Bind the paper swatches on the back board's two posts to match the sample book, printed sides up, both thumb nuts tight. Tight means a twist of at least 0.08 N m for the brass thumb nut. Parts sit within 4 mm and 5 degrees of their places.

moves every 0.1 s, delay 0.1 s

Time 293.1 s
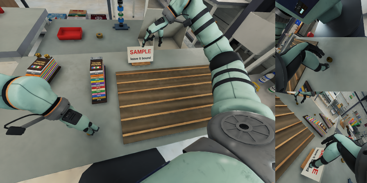C557 R525568363500600500402500479050t513497604i512582605m505536562e589554320 L465597268500600500404500528029t513482604i520440606m505439605e404500245 E474546

L500509496t501489497i500506498m500506498
L500506498t499504501i500499500m500499500
L500504499
Lm500498501
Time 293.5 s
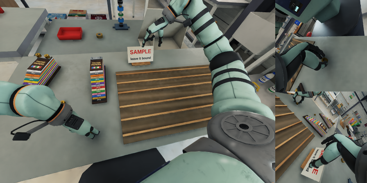C557 R525568363500600500402500479050t513497604i512582605m505536562e589554320 L465601266500600500404500528016t514473603i520445604m505444604e404503248 E474546

hold
Lt500501500i500499500
hold
Lt500496500i500502500m500502500
Lt500495500i500504500m500505500
Lt500495500
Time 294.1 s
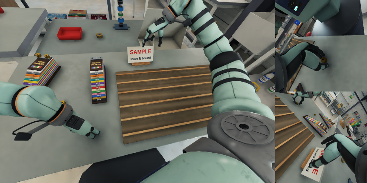C557 R525568363500600500402500479050t513497604i512582605m505536562e589554320 L465602266500600500404500528020t513477604i520444605m505444605e404504248 E474546

Lt500496500i500504500m500505500
Lt501500500i500501500m501500500
Lt501489497i499505499m500505498
Lt503474489i498512496m499512494
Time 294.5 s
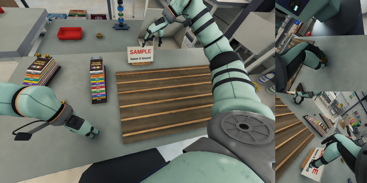C557 R525568363500600500402500479050t513497604i512582605m505536562e589554320 L465602266500600500404500528015t513474604i520447605m506447605e404503248 E474546

Lt504465481i498518493m498518491
Lt503470484i498516494
Lt503473486m501516492
Lt502481491i496516494m504508497
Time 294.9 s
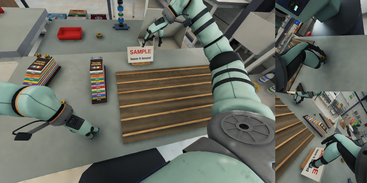C557 R525568363500600500402500479050t513497604i512582605m505536562e589554320 L465602266500600500404500528001t513464601i522446606m501455602e404504248 E474546

Lt501488495i496515494m504504498
Lt499493498i497513496m503501500
Lt497498499i496512496m502498501
Lt496500500i496511497m501495502
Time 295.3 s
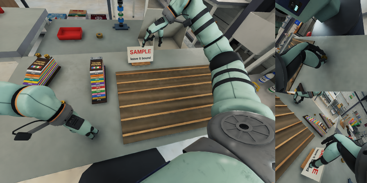C557 R525568363500600500402500479050t513497604i512582605m505536562e589554319 L465602266500600500404500528004t515466603i522444606m504455602e404503248 E474546

L499499498t496502501i497508498m501494503
L499493498t497503501i497507498m501493503
L500486499i498507498
L500477499t501501500i498506498m501495502
